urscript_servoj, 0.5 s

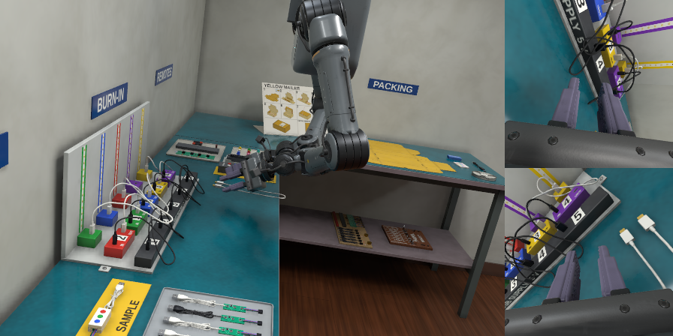R joints -24 18 -69 98 70 -9 -136, 233 -79 73, 86 -5 -50, -32 -83 -47, 27. L joints -20 30 -73 107 63 -12 -103, 236 88 88, 85 -15 -50, 38 -49 78, 27. Torso joints 588. Base. Camera 153 1532 605, 0 -95 -30, -99 -5 14
servoj([-0.4169, 0.3135, -1.1998, 1.7074, 1.2302, -0.1649, -2.3661]) # right
rq_move(183) # right
servoj([-0.3556, 0.5295, -1.2733, 1.8620, 1.0931, -0.2170, -1.7990]) # left
rq_move(183) # left
set_torso([0.588])
set_base([0.000, 0.000, 0.0000])

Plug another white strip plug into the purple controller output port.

servoj([-0.4133, 0.2943, -1.2780, 1.5434, 1.2882, -0.1076, -2.7991]) # right
servoj([-0.3255, 0.5107, -1.4152, 1.7340, 1.2098, -0.1683, -2.6440]) # left
set_torso([0.589])
set_base([0.000, 0.000, -0.0001])
